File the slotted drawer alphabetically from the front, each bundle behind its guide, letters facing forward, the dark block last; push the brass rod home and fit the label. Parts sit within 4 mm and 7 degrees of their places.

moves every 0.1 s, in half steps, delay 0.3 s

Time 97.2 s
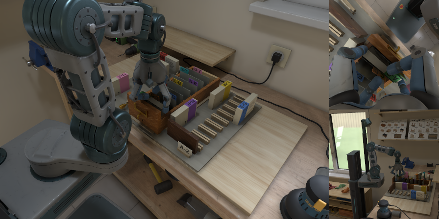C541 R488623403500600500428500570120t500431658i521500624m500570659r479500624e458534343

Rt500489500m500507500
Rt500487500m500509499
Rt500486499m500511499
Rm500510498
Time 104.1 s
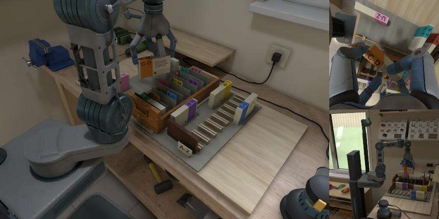C541 R491597432499600506597499526119t500430658i521500624m500569660r479500624e460534364

R515498431501592509500
R515498434501588509500
R511498447500568507500
R508504465499546505500
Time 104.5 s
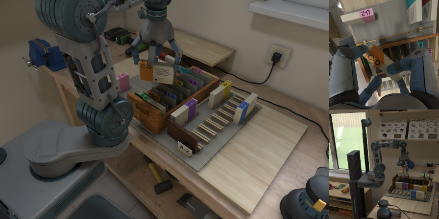C541 R494596418499600509593504463119t500430658i521500624m500569660r479500624e455534354

R508528486494524506500e506500499
R507548500491508508500e517498513
R505556504
R501550502498500501500
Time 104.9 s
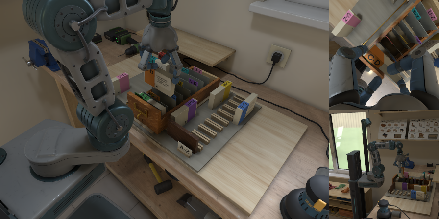C541 R496598410497600508573507432119t500430658i521500624m500569660r479500624e454535350

R497530499
hold
hold
hold
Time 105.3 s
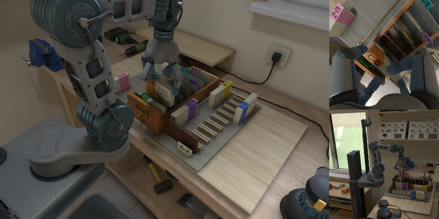C541 R496609410495600505572507431119t500430658i521500624m500569660r479500624e455534352

hold
hold
R498502501
R498506501
R500510500
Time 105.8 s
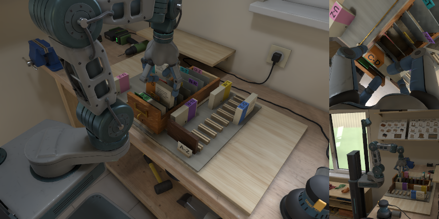C541 R496609410495600505572507431119t500430658i521500624m500569660r479500624e455534352

R502514496
R504516495
R504516495
R500520500499500498500
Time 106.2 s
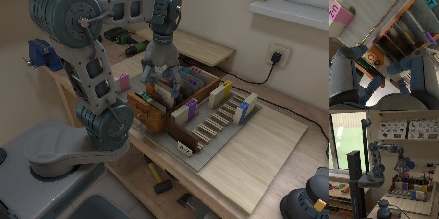C541 R497611410495600505572507431119t500430658i521500624m500569660r479500624e455534352

R495526503496502498500
R496528505495500496500
R496528505495500496500
R497526502497500495500
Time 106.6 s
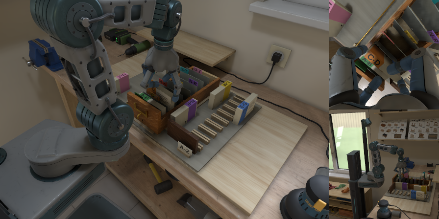C541 R497616410496600504572506430119t500430658i521500624m500569660r479500624e456534353

R497526502497500495500
R498518501
R499512503496500498500
hold
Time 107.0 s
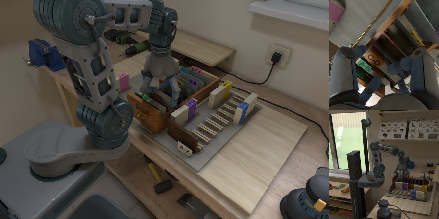C541 R496622411499600501572502430119t500430658i521500624m500569660r479500624e457534354

R498500501
hold
hold
Rt500491500m500508500
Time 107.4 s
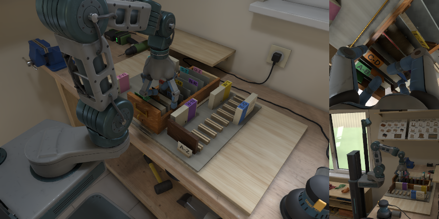C541 R496623411500600500572500430119t500430658i521500624m500569660r479500624e457534356

Rt500487500m500509499
Rt500486499m500511499
R500500500t500493499m500510498
Rt500501499m500504499
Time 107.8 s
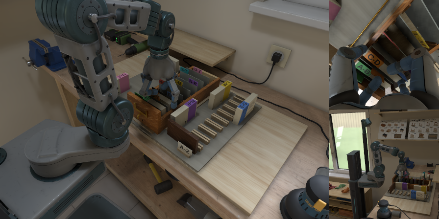C541 R496623411500600500572500430130t500424659i521500624m500573660r479500624e457534355

Rt500504500m500500499
Rt500504500
Rm500499499
hold
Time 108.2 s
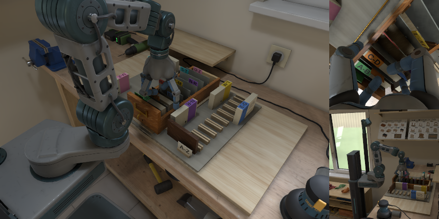C541 R496623411500600500572500430142t500419658i521500624m500580658r479500624e457534355

hold
R500480500
R503462501500498500500
R516460500500490500500
R536470498501480502500
R562480496501466502500
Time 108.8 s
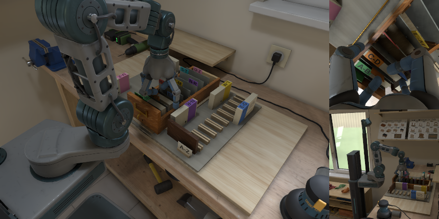C541 R496621411500600500572500431139t500421658i521500624m500579658r479500624e456534354

R583484495500454500500
R595484496499448498500
R599486495499444498500
R599494495500444500500
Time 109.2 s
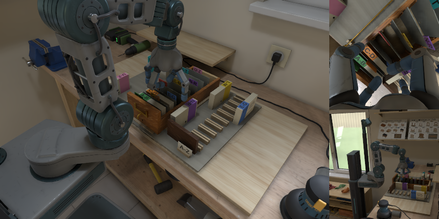C541 R506614411499600500584501446139t500421658i521500624m500579658r479500624e461534358

R600504497502444499500
R600510497501442497500
R599514495501442497500
R600514497501444497500
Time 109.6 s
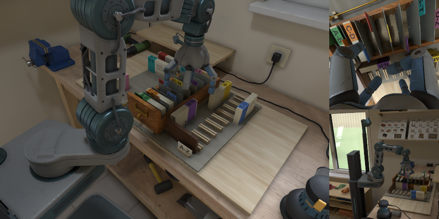C541 R527612410499600500599501484139t500421658i521500624m500579658r479500624e475536365

R600514497501444497500
R600510497503444494500
R597506496505444488500
R590504496504448484500
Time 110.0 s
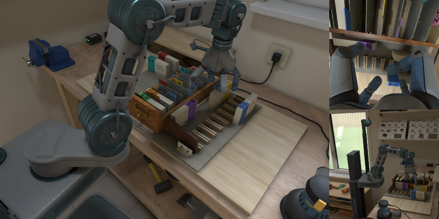C541 R549615409499600500596501526139t500421658i521500624m500579658r479500624e490543371

R581504497504454484500
R562506499503464485500
R539508500502476487500
R517504502
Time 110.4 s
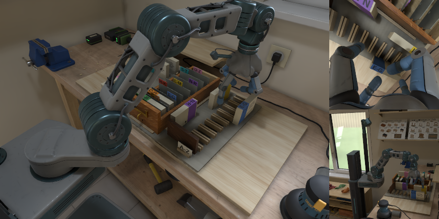C541 R569617408506600504578493562139t500421658i521500624m500579658r479500624e502551373

R505500501
hold
hold
hold
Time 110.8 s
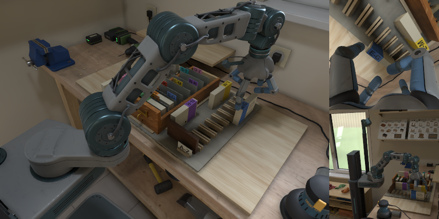C541 R576618407512599506568488573139t500421658i521500624m500579658r479500624e503553373

hold
R501508502497498506500
R501518502494498513500
R504526502491500517500
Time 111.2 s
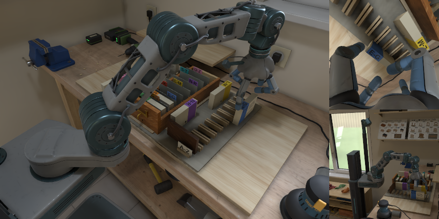C541 R576618408512599506568487572139t500421658i521500624m500579658r479500624e503553373

R503526501492500514500
R501528502496500509500
R498528501
R500518500
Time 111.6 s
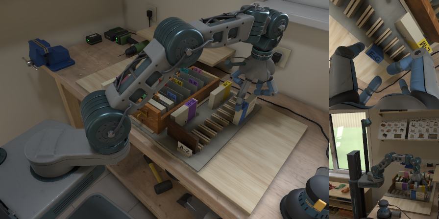C541 R577622408503600502568497573139t500421658i521500624m500579658r479500624e510560378

hold
hold
Rt500508500m500492500
Rm500484502
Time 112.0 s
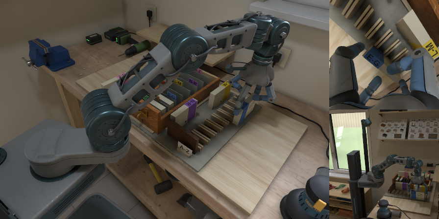C541 R576626408500600501568500573139t500421658i521500624m500579658r479500624e511562378

Rm500484502
Rm500484501
Rt500504499m500484500
Rt500506499m500484500
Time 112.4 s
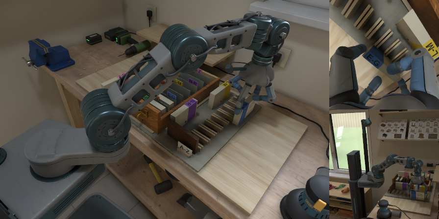C541 R577626408500600501568500573122t500428658i521500624m500569659r479500624e511562378

Rt500510499m500484500
Rt500513500m500484500
Rt500517501
Rt500519503
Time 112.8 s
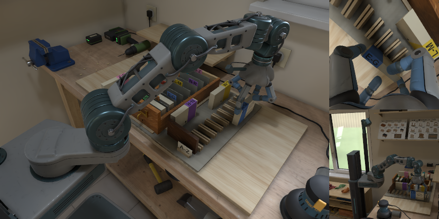C541 R577626408500600501568499573120t500426656i521500624m500565659r479500624e511562378

hold
hold
R491470496505500488500
R482440492507500477500e440432456
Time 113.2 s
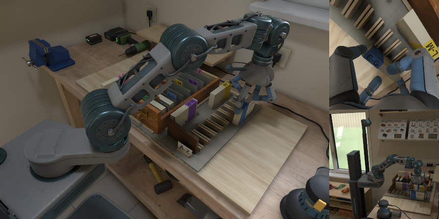C541 R576626408500600501568499573119t500430658i521500624m500569659r479500624e511562378

R472422488510504478500
R472430496509510488500
R460452507504524500500
R443466513501538509500
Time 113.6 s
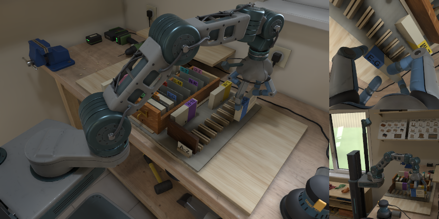C541 R573616406512599505568488572119t500432659i521500624m500570659r479500624e501551371

R425472514501550513500
R416474514503556512500
R409474514503558512500
R407474515503558512500
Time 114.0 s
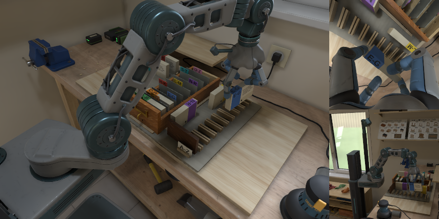C541 R562608409510599505585489552119t500432659i521500624m500570659r479500624e493545370

R405480516503560512500
R405484516503560510500
R405484516503560510500
R405482516503560510500
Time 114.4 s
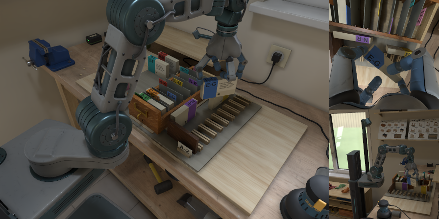C541 R542603412504600504599495510119t500432659i521500624m500570659r479500624e481538366

R409482514503558510500e455490475
R412482512502556508500e460494475
R415488510502554508500
R420494514502550508500
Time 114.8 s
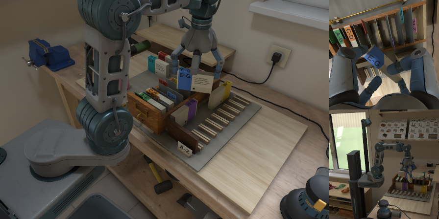C541 R520599415501600505592501461119t500432659i521500624m500570659r479500624e470535362

R440498512502538508500
R463502508500524507500
R484526505497512506500
R497548506497504506500
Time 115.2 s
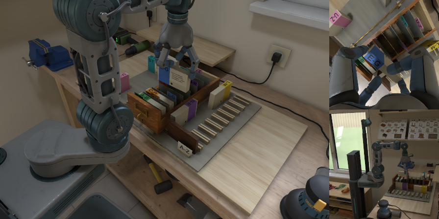C541 R506597417499600507576505435119t500432659i521500624m500570659r479500624e462534358

R500554504498500504500
R503548501
R499528498
R499508498
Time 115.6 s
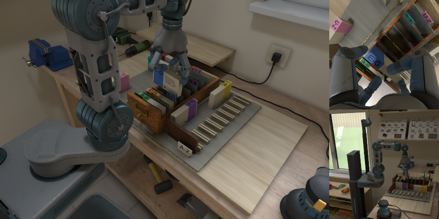C541 R504605418495600505572507431119t500432659i521500624m500570659r479500624e463534359

hold
hold
R501500502
R500504504
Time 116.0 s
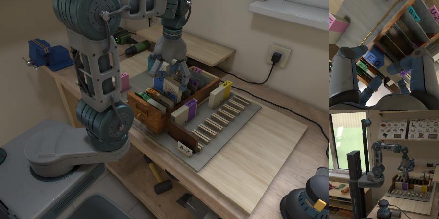C541 R504609418495600505572507431119t500432659i521500624m500570659r479500624e463534359

R501510502
R503514498
R504516495
R504518495
R500522500499500498500
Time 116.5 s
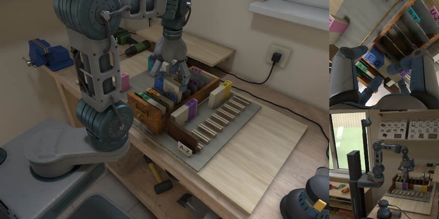C541 R504611419495600505572507431119t500432659i521500624m500570659r479500624e463534360

R495526503496500498500
R495530503495500496500
R496530505497500495500
R497528502497500495500
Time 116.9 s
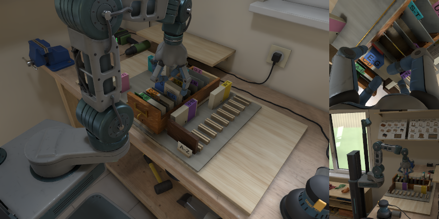C541 R504615418496600504572506431119t500431659i521500624m500570659r479500624e463534361

R498526501495500496500
R499518503
R497512502499500498500
R498504501499500498500
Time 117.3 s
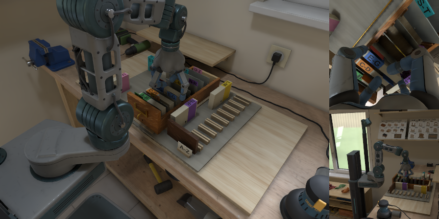C541 R503622419499600501572502431119t500432659i521500624m500570659r479500624e464534363

hold
hold
hold
Rt500491500m500508500
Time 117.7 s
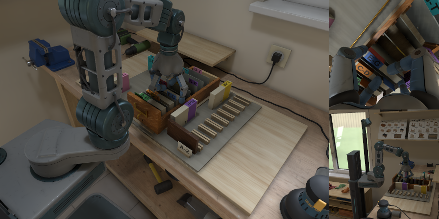C541 R503624419500600500572500431119t500432659i521500624m500570659r479500624e464534364

Rt500487500m500509499
Rt500486499m500511498
Rt500493499m500510498
R500502500t500500499m500503499
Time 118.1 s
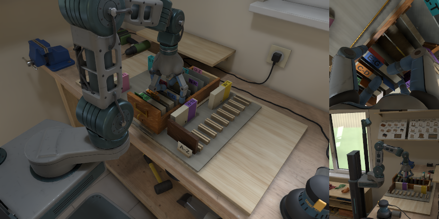C541 R503624419500600500572500431129t500425659i521500624m500574659r479500624e464534364

Rt500503500m500499500
hold
hold
hold
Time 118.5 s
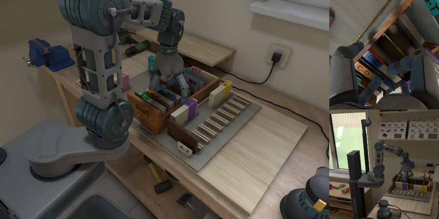C541 R503624419500600500572500431141t500420658i521500624m500580658r479500624e464534364

R500478500
R499456503t500500499
R500454521
R500466544500502500500
R503474577
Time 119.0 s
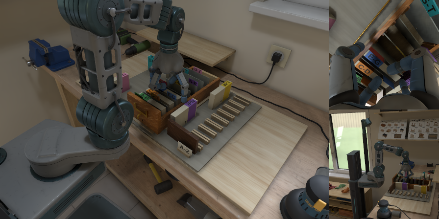C541 R503620419500600500572500431139t500421658i521500624m500579658r479500624e463534363

R504476602500502500500
R504484614500502500500
R504492614500502500500
R503496616
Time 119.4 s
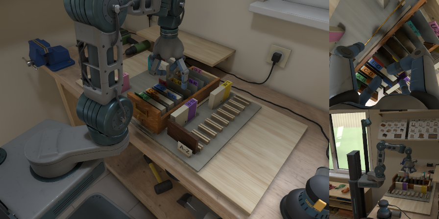C541 R504613434500600500571500430139t500421657i521500624m500579658r479500624e466535374

R503500621502502499500e522534601
R503506624503504498500e519540600
R503512621507504496500e513544597
R503524616509502495500
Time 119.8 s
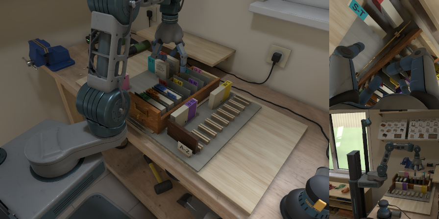C541 R504612459499600499570500429139t500421657i521500624m500579658r479500624e471540396

R503534607510502494500
R503532584510502494500
R503524556509500495500
R502512527
